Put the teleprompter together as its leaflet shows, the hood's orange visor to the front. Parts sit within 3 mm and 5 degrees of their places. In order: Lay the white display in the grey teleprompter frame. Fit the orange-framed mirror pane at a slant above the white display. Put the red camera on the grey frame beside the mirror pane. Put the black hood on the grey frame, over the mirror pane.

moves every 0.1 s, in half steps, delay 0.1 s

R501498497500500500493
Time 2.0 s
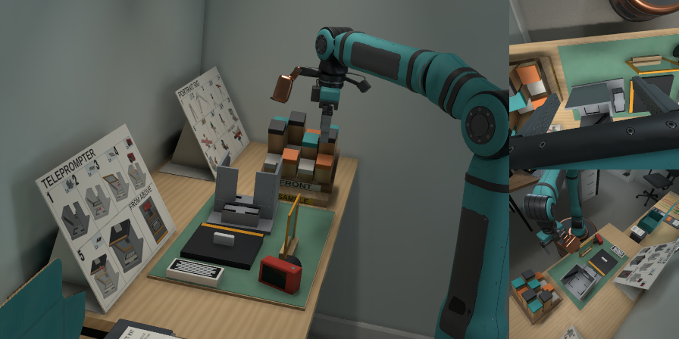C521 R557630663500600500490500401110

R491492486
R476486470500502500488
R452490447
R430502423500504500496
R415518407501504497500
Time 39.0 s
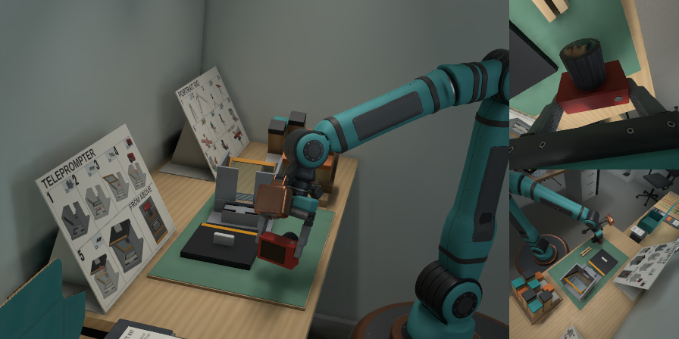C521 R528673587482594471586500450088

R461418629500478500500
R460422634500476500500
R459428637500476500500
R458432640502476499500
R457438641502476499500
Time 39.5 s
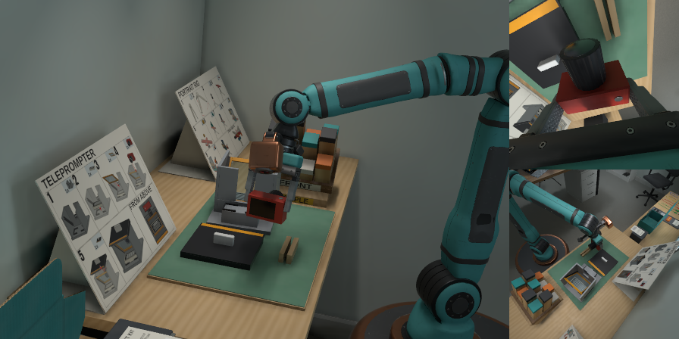C521 R521658611487594467593500464088

R456442644502476499500
R456448644502476499500
R456458644500478500500
R459470637502480499500
R466492614501484502500
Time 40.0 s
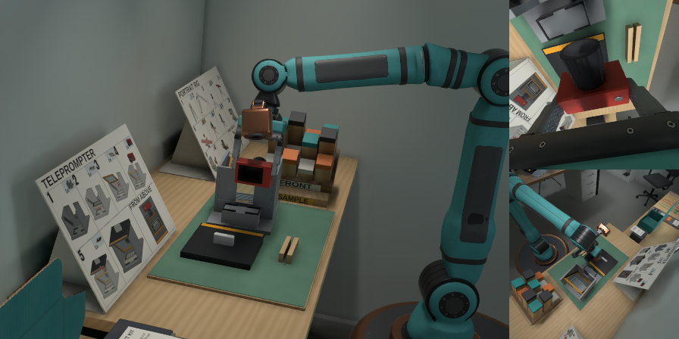C521 R512649638493594466598500478088

R475508584503488501500
R486514549
R494510525502496499500
hold
hold
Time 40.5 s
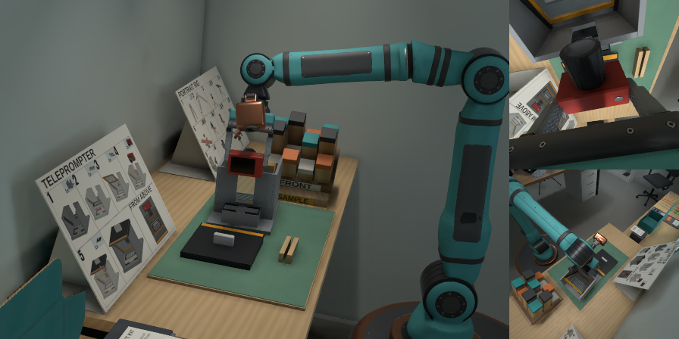C521 R508650651495594466599500485088

hold
hold
hold
hold
R502498496
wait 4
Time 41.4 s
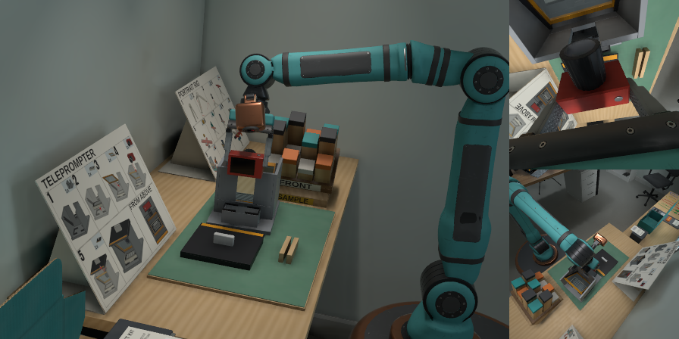C521 R508650651495594466599500485088

R503518501504500500500
R503542501508500497500
R502566499511500495500
R502578499512500493500
R502580499512500493500
R502576499512500493500
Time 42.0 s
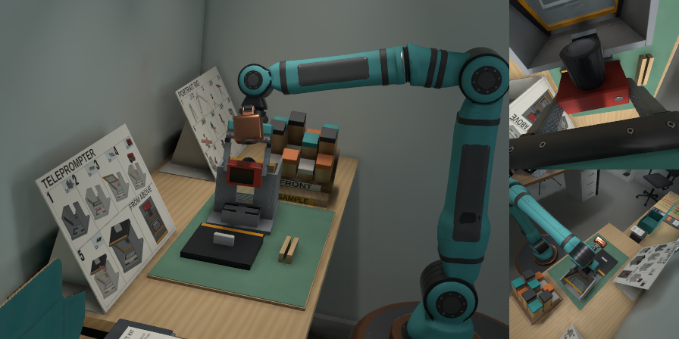C521 R508658651497595470599499485088

R502566499511500495500
R503554498510500496500
R502540499
R503528498503500498500
R498516497
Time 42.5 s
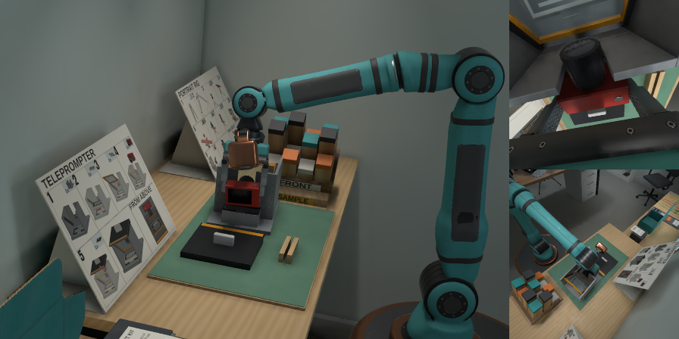C521 R508671651501597477599496485088

R495508496500500500500
R496504498493500504500
R500502500486500509500
R503502505480500513500
R504502507480500513500
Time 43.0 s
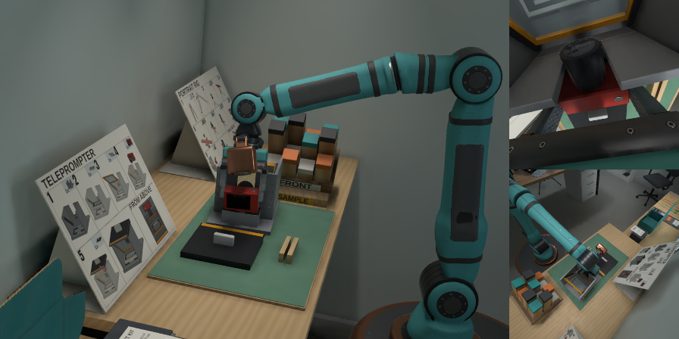C521 R508674650500597475599496484088

R504502507
hold
R504498502497500502500
hold
hold
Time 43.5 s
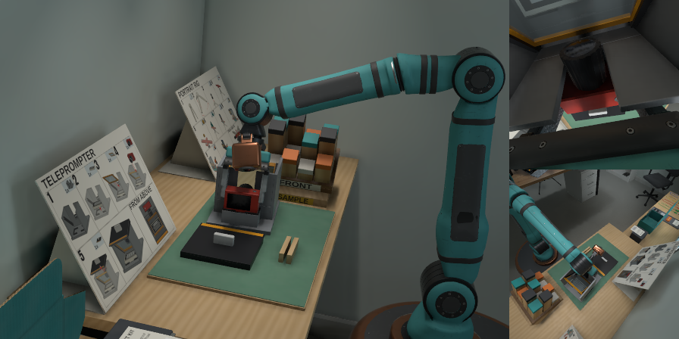C521 R508675651494594466599501485088

hold
R502498499500500500516
hold
hold
hold
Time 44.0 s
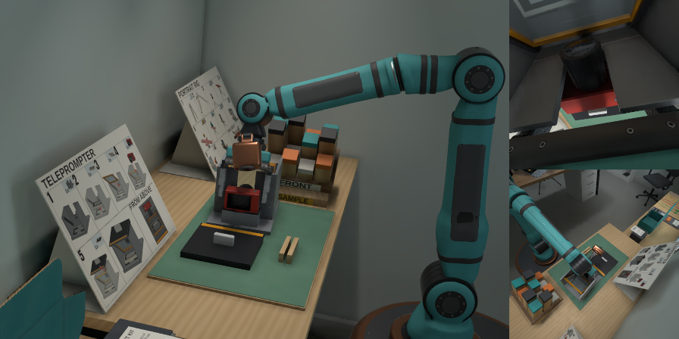C521 R508675651494594465599501485104

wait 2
R502472499
R502444499
R502408499
R503390498500502500490
R504392491497512499500
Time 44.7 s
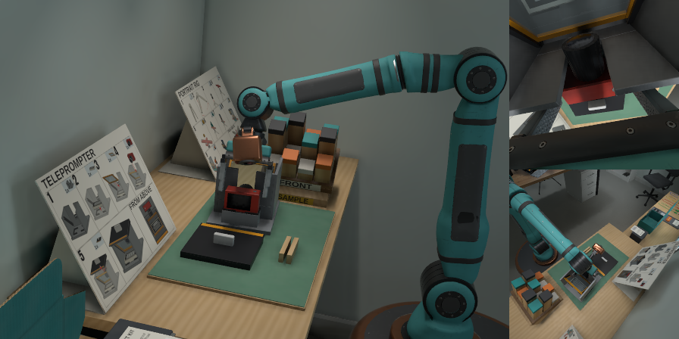C521 R508669651494594466599501485104

R505408482494524502482
R507438467489536502500
R512464455488544503494
R512486448487548506500
R510500444485550507495
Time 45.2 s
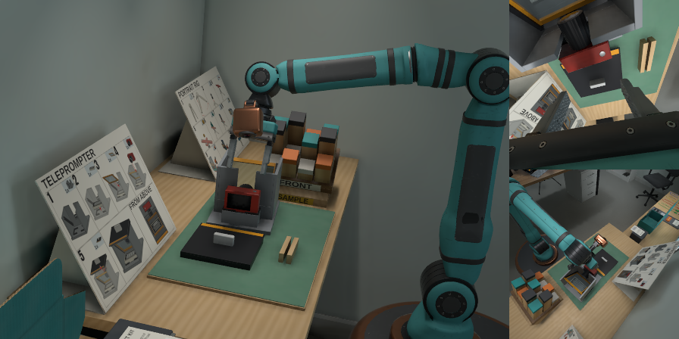C521 R509653647488592463595500470078

R509506447486552509500
R507512448486552509495
R508514452488552510500
R508516452488552510495
R507516455489552512500
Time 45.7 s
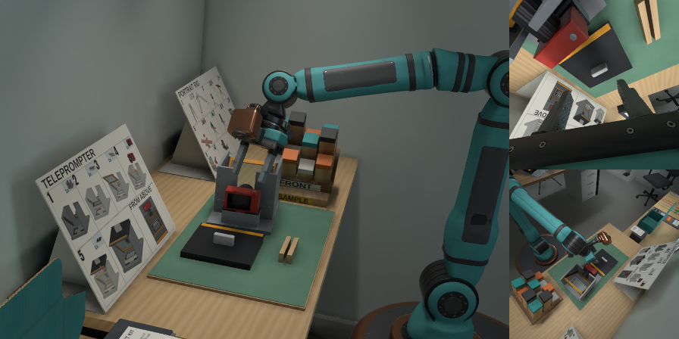C521 R510655637472588462580500440068

R506518456489552512496
R505518459490552514500
R505520459490552514495
R504520462492552514500
R504522462492552514496
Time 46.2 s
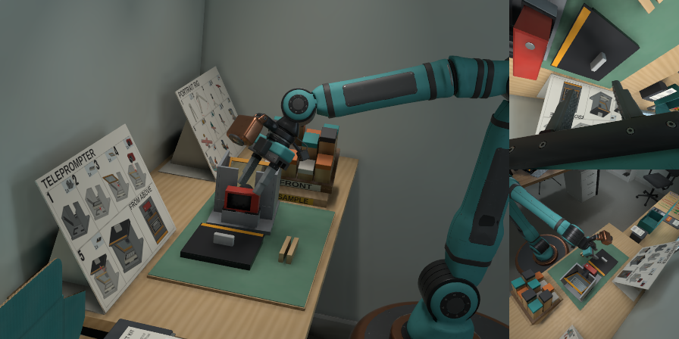C521 R511659629453583469555500417054

R503522463495552515500
R503524463495550515500
R502526466496550517500
R500526467496548517500
R500526469498546515500
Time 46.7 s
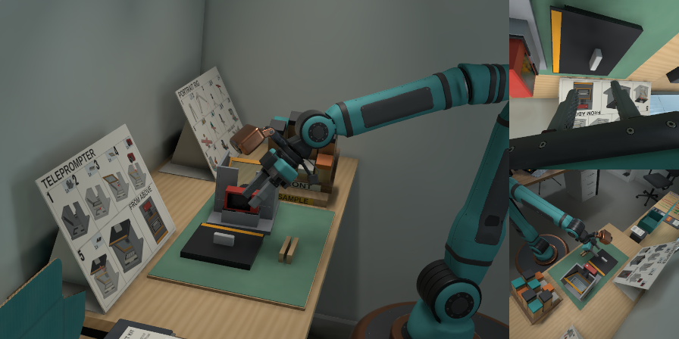C521 R511664622438577485524501403050

R498526471497544514500
R495530473499544513500
R489534476500544514500
R484534482500542514500
R482530490501536513500
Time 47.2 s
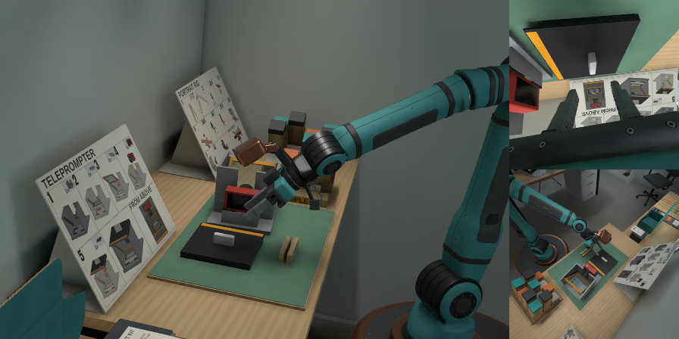C521 R510670617430571504495500400050

R483520496501528509500
R490512499502516506500
hold
hold
hold
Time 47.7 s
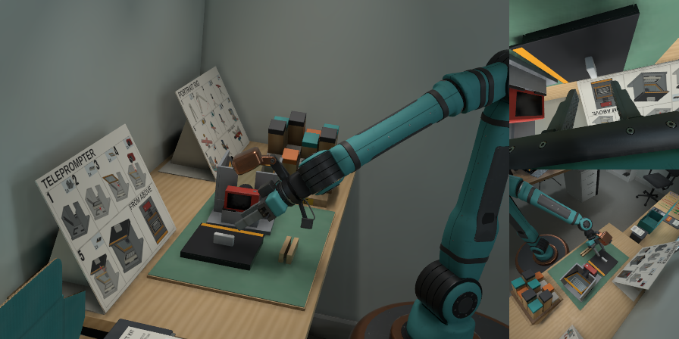C521 R507674615428567517478500403050

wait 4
R501496502
hold
hold
R501498502
hold
hold
R489514505
R475532509498500501500
R461550513
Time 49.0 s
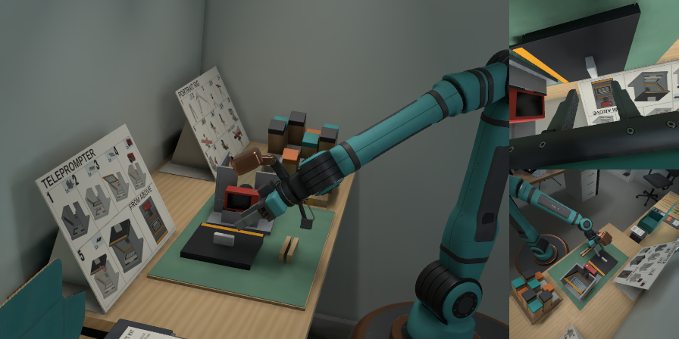C521 R507674616428567517477500403050

R454558513
R458552512
R463546509
R469534508
R475526506
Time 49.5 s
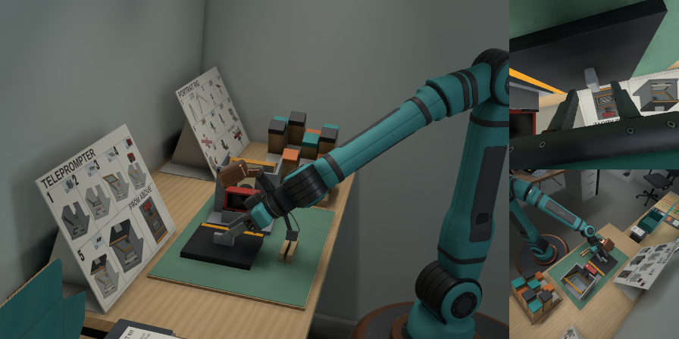C521 R499684618428567517477500403050

R484514505
hold
R497500502
hold
R500498500500500500460
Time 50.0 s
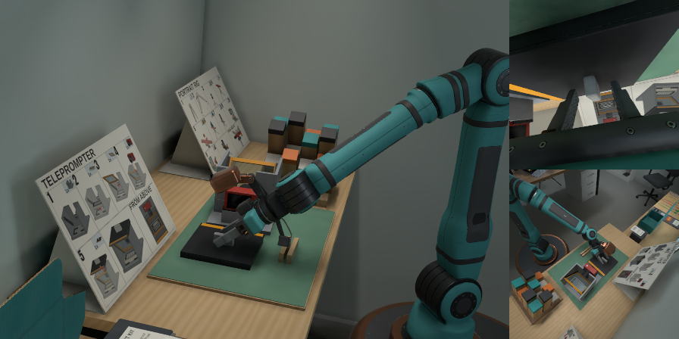C521 R496688619427567517477500403050

R503498501500500500460
R503498501500500500460
R503498501500500500479
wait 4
R501478502
R501454502
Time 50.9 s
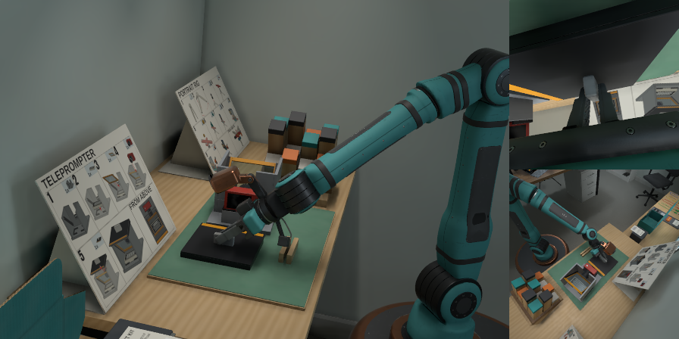C521 R496688619428567517477500403014

R501422502
R503398505502500499500
R504380510502498499500
R505366516
R507360526502496499500
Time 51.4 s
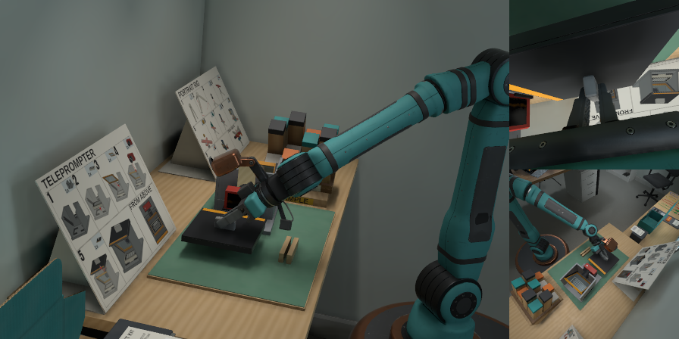C521 R496675619428567517477500403014

R512360537502496496500
R514364553
R516370566502496496500
R519382583503496498500
R521398598503496498500
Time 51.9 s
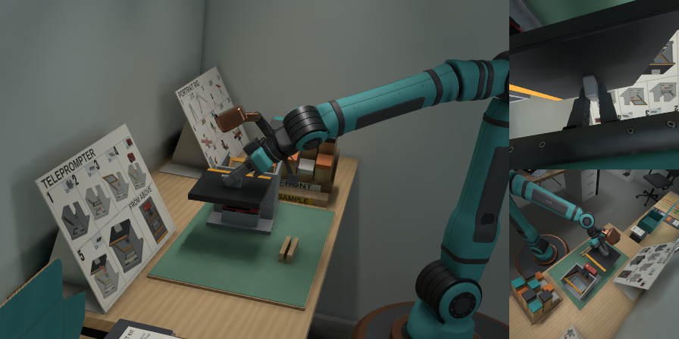C521 R497650626429569516480502402014

R525420614503496498500
R526438628503498498500
R529462636503498498500
R529482640503498498500
R531504639503498498500
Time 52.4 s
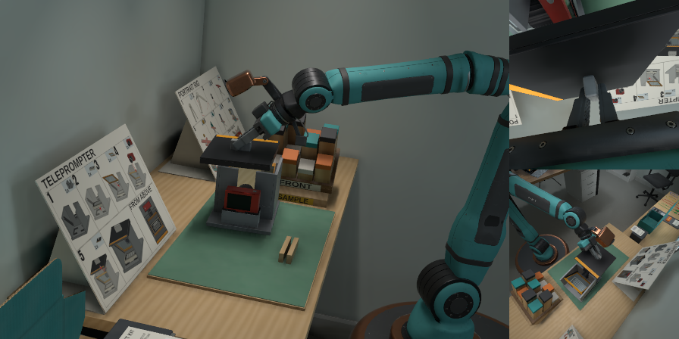C521 R501635647430570515483504402014

R529524636505498497500
R528544627505498497500
R524558613
R518560585503498498500
R514554555
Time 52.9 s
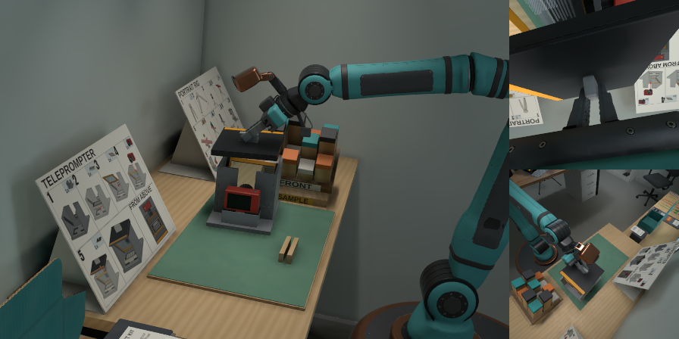C521 R506640672431571515485506401014

R508536528
R506520513
hold
R503500501
hold
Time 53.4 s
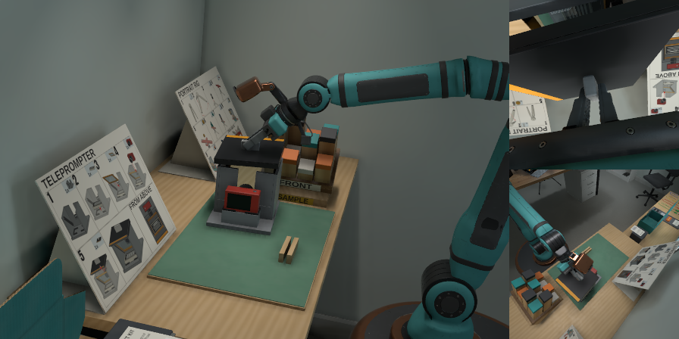C521 R508647679431571516485507401014

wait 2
R502502499
R502506499
R502514499
R502518499
R507518503
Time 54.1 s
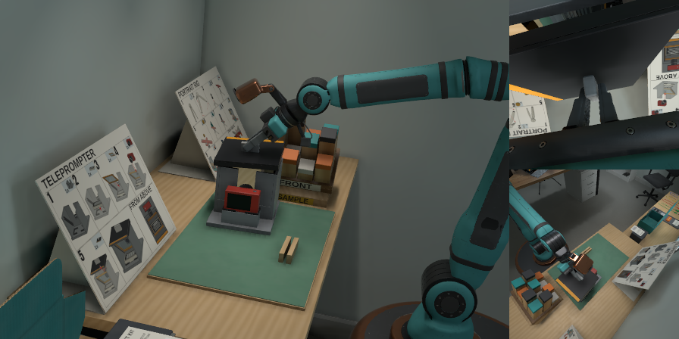C521 R508649679431571516485507401014

R510514505
R511510507497500502500
R510510505496500505500
R507512503493500507500
R506514501492500510500
